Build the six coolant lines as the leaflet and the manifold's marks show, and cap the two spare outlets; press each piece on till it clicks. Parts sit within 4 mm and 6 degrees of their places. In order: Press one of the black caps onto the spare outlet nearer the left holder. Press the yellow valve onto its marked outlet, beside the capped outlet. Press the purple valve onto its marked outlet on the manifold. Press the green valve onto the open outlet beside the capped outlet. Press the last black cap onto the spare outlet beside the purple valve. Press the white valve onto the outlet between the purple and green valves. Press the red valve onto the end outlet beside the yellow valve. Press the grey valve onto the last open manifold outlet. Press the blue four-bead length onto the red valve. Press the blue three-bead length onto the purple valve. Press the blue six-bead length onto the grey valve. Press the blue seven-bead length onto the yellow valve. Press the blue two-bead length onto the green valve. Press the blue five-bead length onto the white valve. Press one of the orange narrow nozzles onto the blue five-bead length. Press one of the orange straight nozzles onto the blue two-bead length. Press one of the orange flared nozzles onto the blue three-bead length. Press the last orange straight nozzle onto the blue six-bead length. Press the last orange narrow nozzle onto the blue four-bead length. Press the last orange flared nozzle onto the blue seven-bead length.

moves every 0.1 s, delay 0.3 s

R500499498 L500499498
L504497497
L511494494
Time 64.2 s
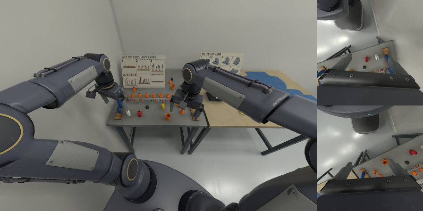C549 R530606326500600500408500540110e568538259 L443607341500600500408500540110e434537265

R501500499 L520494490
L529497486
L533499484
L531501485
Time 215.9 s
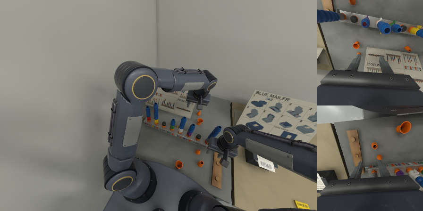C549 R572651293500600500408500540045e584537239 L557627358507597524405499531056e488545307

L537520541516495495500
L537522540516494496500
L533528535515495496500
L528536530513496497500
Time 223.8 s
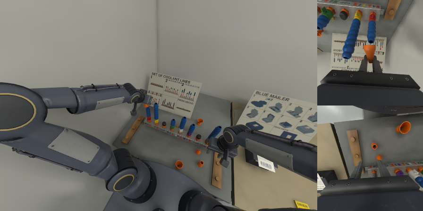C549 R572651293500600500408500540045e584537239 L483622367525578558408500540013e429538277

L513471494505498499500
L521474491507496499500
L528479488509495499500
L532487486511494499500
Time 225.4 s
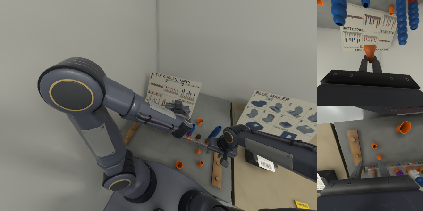C549 R572651293500600500408500540045e584537239 L526611350504538592401488509013e471535292

L513507493505497501500
L507505495503498501500
L504504497502499500500
hold
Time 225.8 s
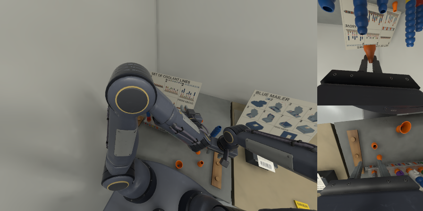C549 R572651293500600500408500540045e584537239 L536615346496526596401485500013e490539292

hold
hold
hold
hold
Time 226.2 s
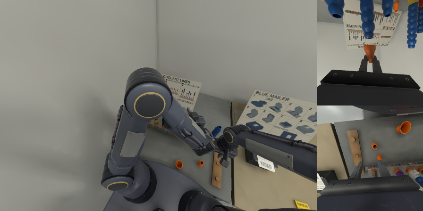C549 R572651293500600500408500540045e584537239 L538616345494524597401484498013e493540292

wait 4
L498506500
L498512500499500500500
L499515499
L499514499
L499512499
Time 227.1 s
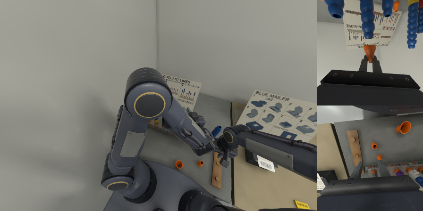C549 R572651293500600500408500540045e584537239 L537618345494524597401484498013e495541293

L498510499
L498511500
L498511500
L498509500
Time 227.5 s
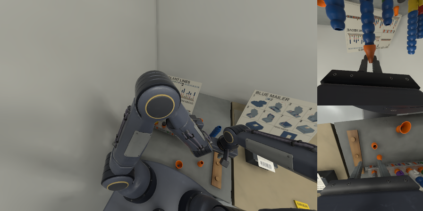C549 R572651293500600500408500540045e584537239 L538623345494524597401485498013e498543293

hold
hold
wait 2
L498507500
L498505499498500501532
